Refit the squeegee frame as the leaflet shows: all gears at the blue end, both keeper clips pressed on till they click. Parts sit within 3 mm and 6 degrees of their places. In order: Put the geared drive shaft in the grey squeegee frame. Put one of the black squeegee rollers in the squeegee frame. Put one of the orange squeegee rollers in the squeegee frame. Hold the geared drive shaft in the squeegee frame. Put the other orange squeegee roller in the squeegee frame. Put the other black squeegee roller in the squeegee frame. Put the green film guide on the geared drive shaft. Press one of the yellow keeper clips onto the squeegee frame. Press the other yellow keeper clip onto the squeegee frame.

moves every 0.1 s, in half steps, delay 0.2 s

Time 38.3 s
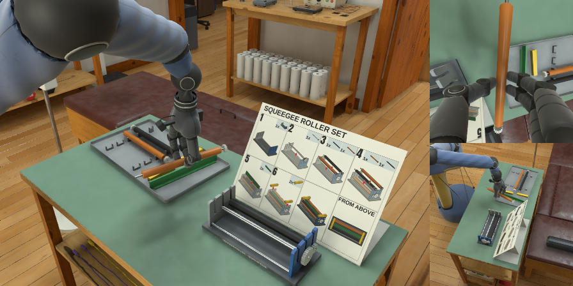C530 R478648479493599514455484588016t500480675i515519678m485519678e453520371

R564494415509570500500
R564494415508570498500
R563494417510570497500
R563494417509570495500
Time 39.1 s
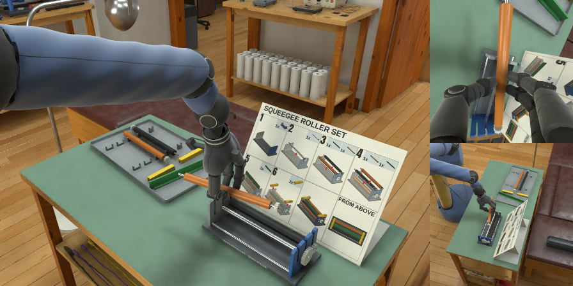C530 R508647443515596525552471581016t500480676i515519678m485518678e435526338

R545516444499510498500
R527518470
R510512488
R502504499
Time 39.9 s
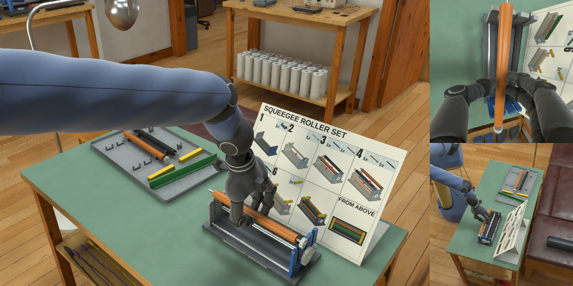C530 R521652427520595523564469571016t500480676i515519678m485518678e431529332

hold
R498496501
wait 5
R497496504
hold
hold
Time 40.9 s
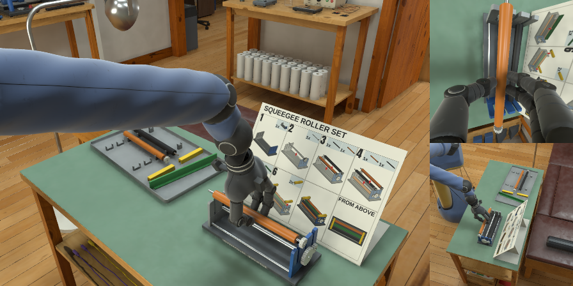C530 R521652427521595523564469571016t500480676i515519678m485518678e431529332

hold
R499500503
R499502503501500502500
R499504503
R497506504
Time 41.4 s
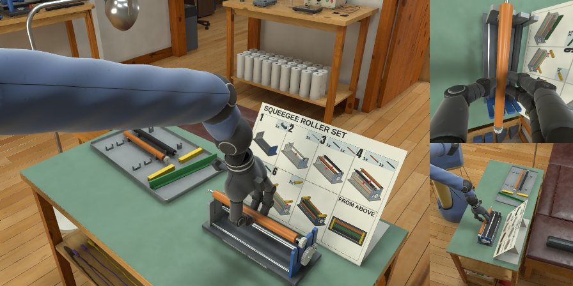C530 R521652427521595523564469571016t500480676i515519678m485518678e432530332

R497508504
R498512501
R498516501
R498518501
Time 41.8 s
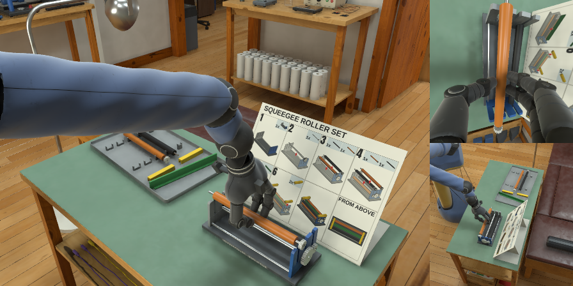C530 R521654428520595523564469571016t500480676i515519678m485518678e433531333

R498524501
R498534501
R498540501
R498542501
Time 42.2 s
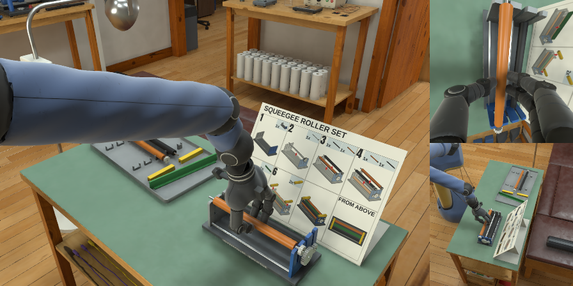C530 R521659428520595523564469571016t500480676i515519678m485518678e435533333

R498532501
R498518501
R498506501
hold
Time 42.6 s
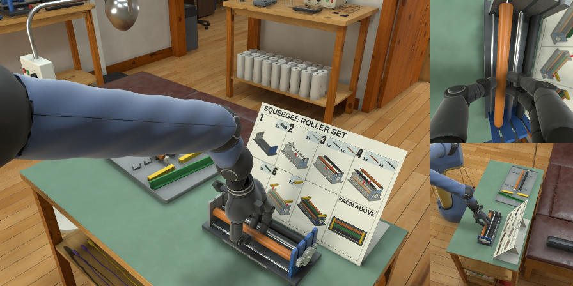C530 R521668428520595523564469571016t500480676i515518678m485518678e438537333

hold
R498498501t500514495i500488496m500488496
Rt500505499i500496499m500496499
Rt500499500i500501500m500501500
Rt500498500i500502500m500502500
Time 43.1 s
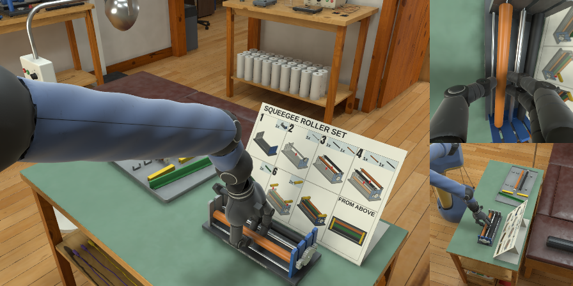C530 R521670428520595523564469571016t500480676i515518678m485518678e438537333

hold
hold
R498496501
R497484504t500500499i500501500m500501500
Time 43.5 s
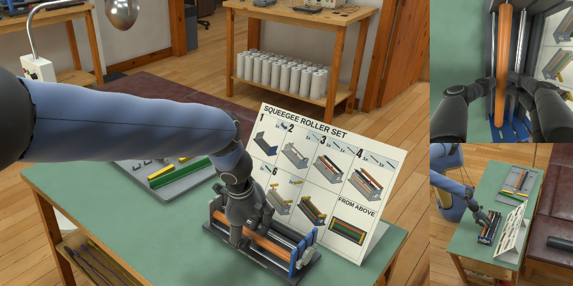C530 R521670428520595523564469571020t500478676i515520678m485520678e438537333

R496466505
R489434513500498500500
R480412526500492500500i500501500m500501500
R463406549498476501500t500499501
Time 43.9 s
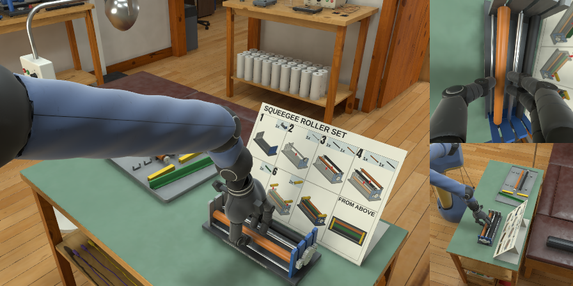C530 R521668428520595523564469571021t500477676i515521678m485521678e437536333

R450414569496460505500i500501500m500501500
R444434582492444506500t500499501i500501500
R442454587491434505500
R440470588490430503500
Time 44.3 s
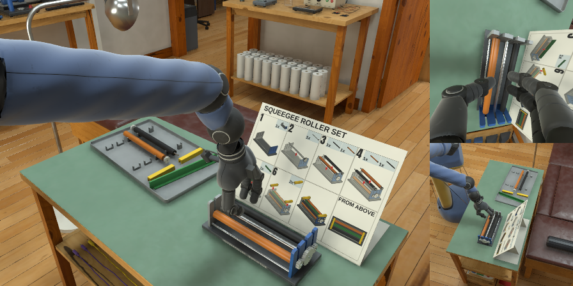C530 R514648437516596525551471581023t500477676i515522678m485522678e433527336

R439478586490428503500
R437482587490428503500e541470582
R437484590491428500500e539470588
R436486588493430499500e539474590
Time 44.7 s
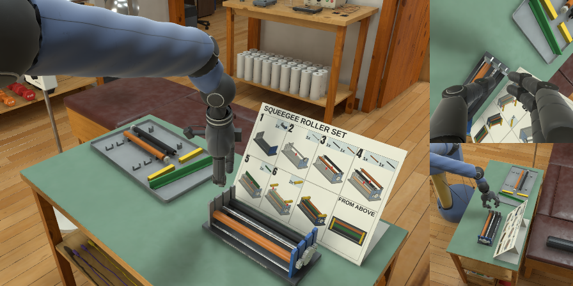C530 R501641455502598522506478597024t500476676i515523678m485522678e439519349

R435490586493430499500e537480591
R436492585492430497500
R436496588493430495500
R435498586495432494500
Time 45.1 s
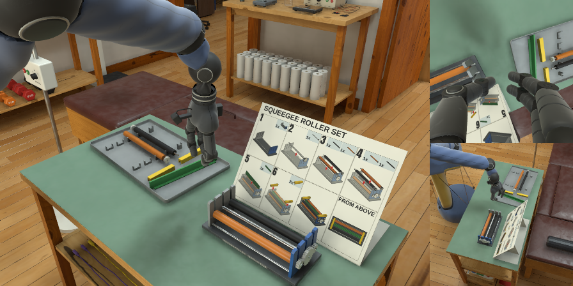C530 R487638474493599513455485588024t500476676i515523678m485522678e446512368

R434502585495432494500e532496591
R435504582496432493500e533504589
R436508581498432492500e543530577
R436510581498434492500e559560569
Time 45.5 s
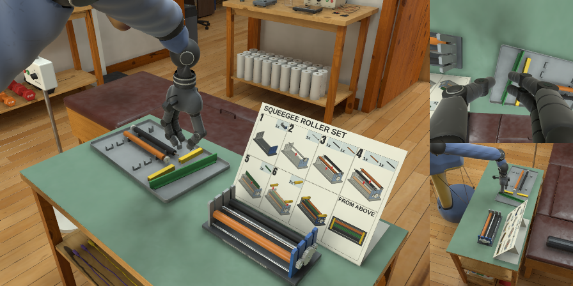C530 R473638492493600503417493555024t500476676i515523678m485522678e451507390

R437512578501434493500e563574568
R439514577501436493500e542544575
R440516575503438492500e523522583
R438518576504436491500e506502585
